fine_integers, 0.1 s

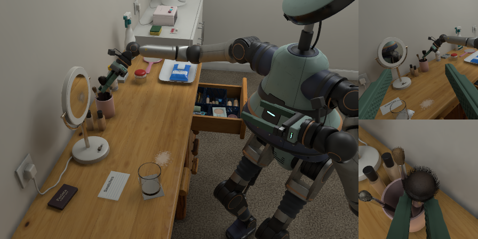R 501 -646 124, 80 6 -59, -3 -99 -15, 15. L 393 118 412, 15 -99 -7, -99 -14 -9, 80. Camera 989 567 939, -48 -63 -62, -80 60 1
50120,-64591,12364,-27010,1404,-13521,1524,39281,11814,41179,13333,-12567,13442,8000

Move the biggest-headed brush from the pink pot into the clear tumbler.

50119,-64591,13662,-27002,1411,-13537,1166,39281,11818,41176,13334,-12567,13442,8000
